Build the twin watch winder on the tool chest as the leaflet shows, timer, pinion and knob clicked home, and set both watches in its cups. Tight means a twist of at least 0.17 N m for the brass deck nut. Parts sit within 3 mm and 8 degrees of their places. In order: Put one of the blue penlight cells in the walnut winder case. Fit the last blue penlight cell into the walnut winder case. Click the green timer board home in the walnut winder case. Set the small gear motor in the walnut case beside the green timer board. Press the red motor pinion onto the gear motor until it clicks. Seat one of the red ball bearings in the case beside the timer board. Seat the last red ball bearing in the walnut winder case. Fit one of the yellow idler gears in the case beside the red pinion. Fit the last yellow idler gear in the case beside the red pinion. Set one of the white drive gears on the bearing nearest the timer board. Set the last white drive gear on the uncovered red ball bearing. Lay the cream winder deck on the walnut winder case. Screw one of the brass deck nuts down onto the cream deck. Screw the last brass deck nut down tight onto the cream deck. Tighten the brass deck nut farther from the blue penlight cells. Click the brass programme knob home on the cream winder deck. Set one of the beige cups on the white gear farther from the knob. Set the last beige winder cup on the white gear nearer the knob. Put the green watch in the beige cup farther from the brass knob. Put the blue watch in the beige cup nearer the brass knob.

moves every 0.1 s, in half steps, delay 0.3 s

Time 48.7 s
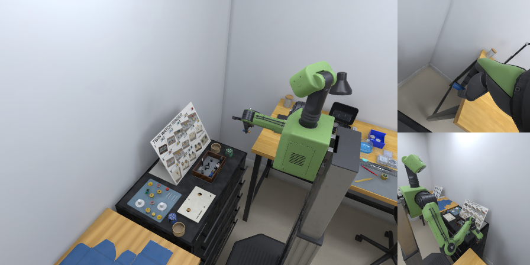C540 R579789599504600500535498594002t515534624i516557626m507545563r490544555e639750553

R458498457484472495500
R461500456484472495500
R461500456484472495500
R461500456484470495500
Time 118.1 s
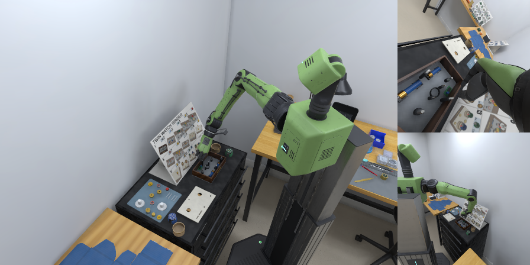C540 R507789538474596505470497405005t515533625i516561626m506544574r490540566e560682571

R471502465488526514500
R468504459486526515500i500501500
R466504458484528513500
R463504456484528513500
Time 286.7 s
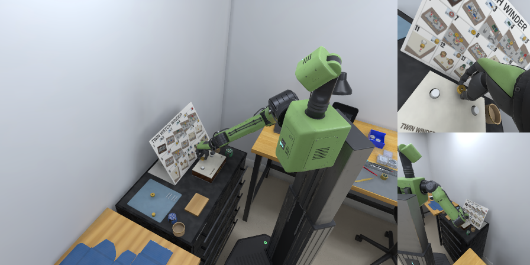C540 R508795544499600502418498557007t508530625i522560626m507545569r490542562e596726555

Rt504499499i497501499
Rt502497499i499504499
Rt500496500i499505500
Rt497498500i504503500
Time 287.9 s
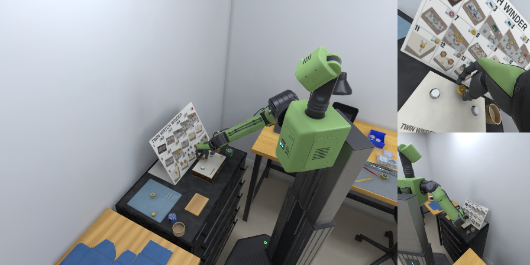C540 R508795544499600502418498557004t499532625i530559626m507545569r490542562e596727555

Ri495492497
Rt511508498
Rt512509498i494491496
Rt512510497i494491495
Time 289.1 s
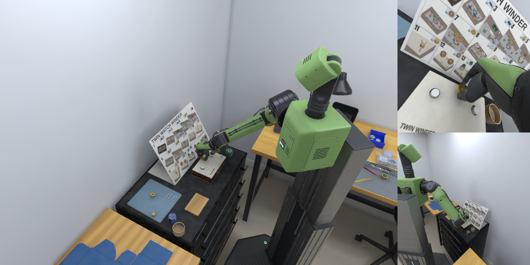C540 R508795544499600502418498557011t514528625i516563626m507545569r490542562e597726555

Rt488503500i512497500
Rt486507500i513494500
Rt491508500i508493500
Rt500510500i501491499
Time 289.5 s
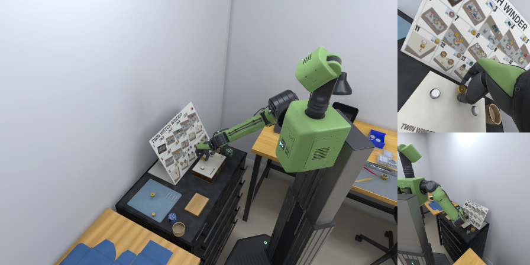C540 R508795544499600502418498557015t510525624i520566625m507545569r490542562e596726555

Rt508512499i495488497
Rt510512499i493487497
Rt511507499i495492497
Rt511507499i495492497
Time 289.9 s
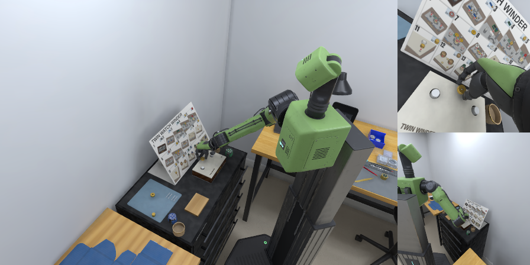C540 R508795544499600502418498557002t501534625i529557625m507545569r490542562e596727555

Ri495492497
Rt511508498i494492496
Rt512509497i494491496
Rt512510497i494491496
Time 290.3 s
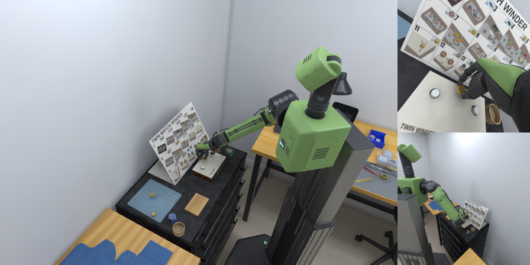C540 R508795544499600502418498557003t504533625i526557626m507545569r490542562e596726555

Rt511512497i495490496
Rt510513496i496489496
Rt509514496
Rt503499500i498502500
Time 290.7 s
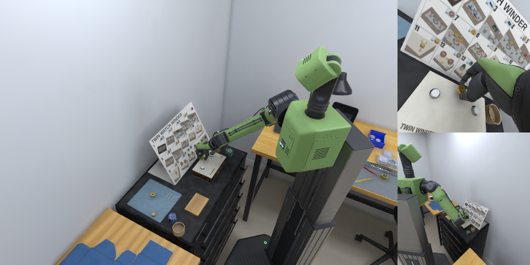C540 R508795544499600502418498557009t510529625i519561626m507545569r490542562e596726555

Rt502496500i500505500
Rt500496500
Rt496498500i505503500
Rt490502500i510499500
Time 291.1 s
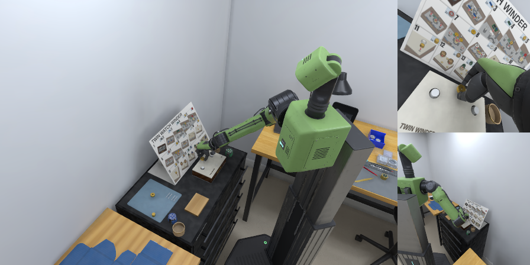C540 R509795544499600502418498557013t514527625i515564626m507545569r490542562e597726555

Rt486506500i513495500
Rt488507500i511493500
Rt496509499i504492499
Rt505511499i497489498
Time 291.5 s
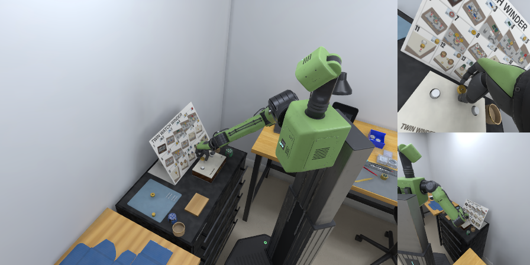C540 R508795544499600502418498557015t508526625i523566626m507545569r490542562e596726555

Rt510513498i493487496
Rt511507500i494491498
Ri495492497
Rt511507499i494492497
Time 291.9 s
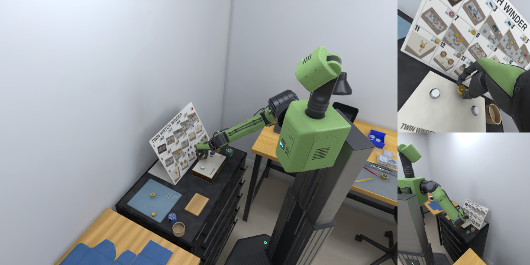C540 R508795544499600502418498557000t502535625i528556625m507545569r490542562e596726555

Rt511508498
Rt512509497i494491496
Rt512510497i495491496
Rt512511497i495490496
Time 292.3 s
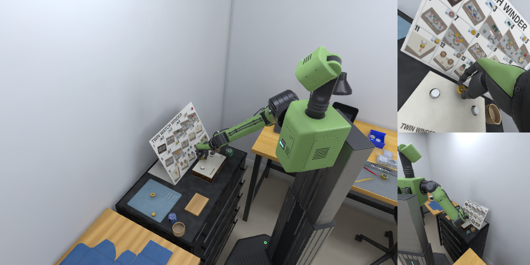C540 R508795544499600502418498557004t504533625i526558626m507545569r490542562e596726555

Ri496489496
Rt510513496i497488496
Rt504500499i497501499
Rt502497500i498504500
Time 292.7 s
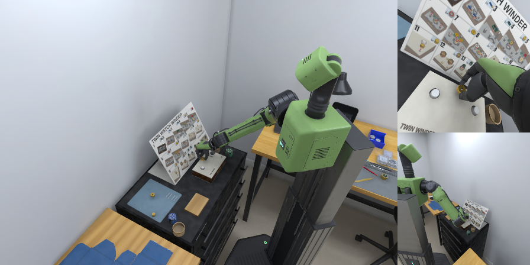C540 R508795544499600502418498557009t511529625i519561626m507545569r490542562e596726555

Rt501496500i499505500
Rt498497500i502504500
Rt492500500i508501500
Rt487504500i513496500
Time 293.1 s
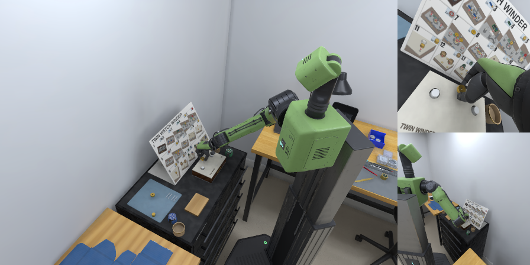C540 R508795544499600502418498557013t514526625i515564626m507545569r490542562e597726555

Rt487507500i513493500
Rt493508499i507492499
Rt501510499i499491498
Rt508512499i494488497
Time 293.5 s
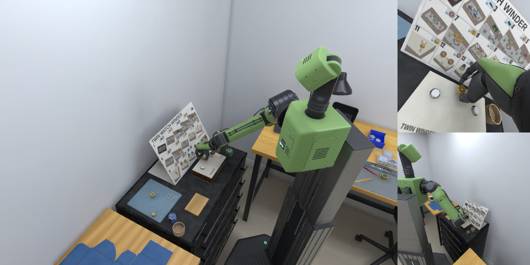C540 R508795544499600502418498557013t504526625i526565626m507545569r490542562e596726555

Rt510512499i493488497
Rt511508500i495492498
Rt511507499i495492497
Rt512508498i495492496
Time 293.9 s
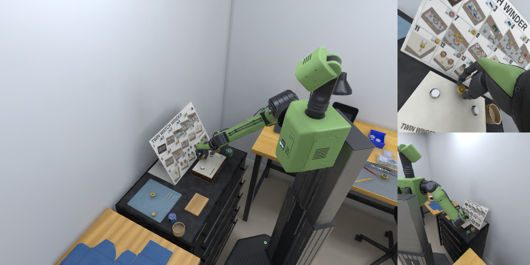C540 R508795544499600502418498557001t502534625i528556625m507545569r490542562e596726555

Rt512509498i495492496
Rt512510497i494491496
Rt512511497i494490496
Rt512512496
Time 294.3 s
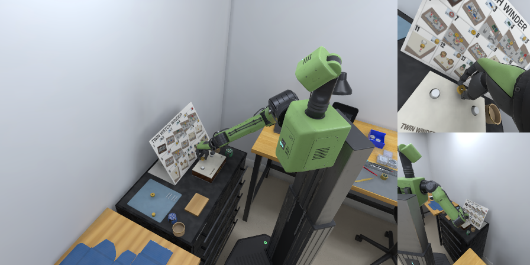C540 R508795544499600502418498557005t505532625i525559626m507545569r490542562e596726555

Ri497489496
hold
Rt503498500i498502500
Rt502496500i499505500
